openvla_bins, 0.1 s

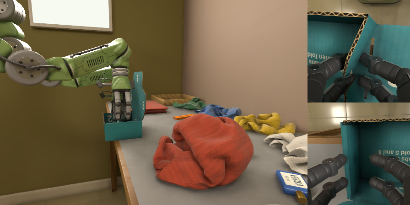R -119 52 681, 6 100 -5, -28 6 96, 31, tips 19 -23 147, 18 24 146, -18 23 146, -18 -24 146. L -171 92 853, -1 98 -18, -34 17 93, 0, tips 18 6 145, 18 -7 146, -18 -7 146, -18 5 144. Base. Camera 241, 0 -99 -16

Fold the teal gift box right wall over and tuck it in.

128 128 129 128 128 128 63 128 128 128 128 128 128 128 128 128 128 128 128 128 128 128 128 128 128 1 128 128 128 128 128 128 128 128 128 128 128 128 128 128 128
